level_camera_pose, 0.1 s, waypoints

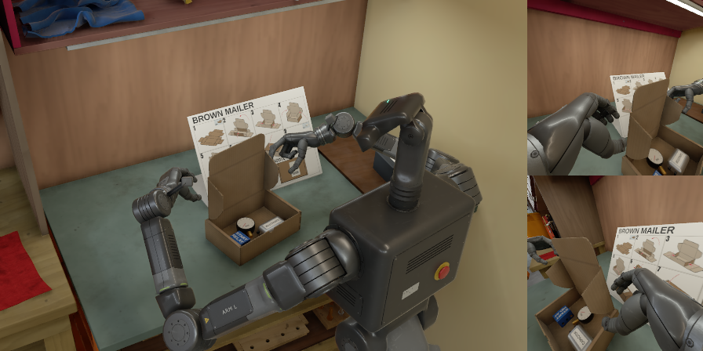R 85 1084 1524, -47 64 -60, -85 -15 51, 53, tips 15 13 125, 24 80 126, 6 80 125, -10 41 66, -22 40 59. L -157 1027 1325, 55 67 50, 36 35 -87, 38, tips 15 -19 124, 21 -72 125, 4 -72 125, -12 -73 122, -28 -75 109. Base. Camera 2097, 2 59 80, 100 -3 0
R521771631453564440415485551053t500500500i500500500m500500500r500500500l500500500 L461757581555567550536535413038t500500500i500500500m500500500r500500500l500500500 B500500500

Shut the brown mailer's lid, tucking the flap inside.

R529777627452571449423494564053t500499500i500500499r500500499 L462743583536574558542543420037t500501500i500502500r500502500l500500499 B500501500
